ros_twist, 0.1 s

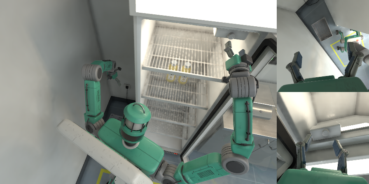R 485 -254 1716, 94 34 0, -31 86 41, 63. L 450 481 1038, 0 0 -100, 0 -100 0, 116. Base. Camera -212 -222 2168, 49 33 -81, 55 -83 0

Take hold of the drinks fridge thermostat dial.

right_twist: {linear: {x: 0.084, y: 0.079, z: 0.037}, angular: {x: 0.00, y: 0.00, z: 0.00}}
right_gripper: {position: 0.063}
left_twist: {linear: {x: 0.000, y: 0.000, z: 0.000}, angular: {x: 0.00, y: 0.00, z: 0.00}}
left_gripper: {position: 0.116}
cmd_vel: {linear: {x: 0.000, y: 0.000}, angular: {z: 0.00}}
